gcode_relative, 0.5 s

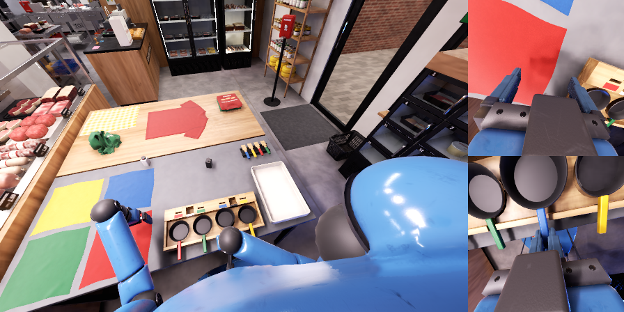R 255 -65 62, 21 -3 -98, -15 -99 0, 13. L 454 297 87, 9 0 -100, 0 -100 0, 94. Base. Camera 102 -28 820, 60 -23 -77, -36 -93 0

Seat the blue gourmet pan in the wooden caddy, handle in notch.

T1 G91 G1 X-0.4 Y0.3 Z-9.8 A0.0 B0.0 C0.0 S0.3
